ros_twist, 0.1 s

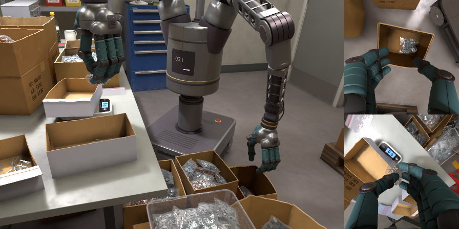R 865 34 930, 1 1 -100, 8 100 1, 5, tips 0 -22 230, 37 2 233, 0 11 235, -37 2 232. L 224 539 325, 7 -3 -100, -63 -77 -2, 80, tips 0 55 232, 37 -53 234, 0 -53 234, -37 -53 234. Camera 1512 672 1239, -78 -42 -46, -49 87 3

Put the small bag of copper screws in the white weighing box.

right_twist: {linear: {x: 0.001, y: -0.123, z: 0.005}, angular: {x: -0.03, y: 0.07, z: -0.69}}
right_gripper: {position: 0.001}
right_thumb: {thumb_x: 0.000, thumb_y: 0.000, thumb_z: 0.000}
right_index: {index_x: 0.000, index_y: 0.000, index_z: 0.000}
right_middle: {middle_x: 0.000, middle_y: 0.000, middle_z: 0.000}
right_ring: {ring_x: 0.000, ring_y: 0.000, ring_z: 0.000}
left_twist: {linear: {x: 0.000, y: 0.000, z: 0.000}, angular: {x: 0.00, y: 0.00, z: 0.00}}
left_gripper: {position: 0.080}
left_thumb: {thumb_x: 0.000, thumb_y: 0.000, thumb_z: 0.000}
left_index: {index_x: 0.000, index_y: 0.000, index_z: 0.000}
left_middle: {middle_x: 0.000, middle_y: 0.000, middle_z: 0.000}
left_ring: {ring_x: 0.000, ring_y: 0.000, ring_z: 0.000}
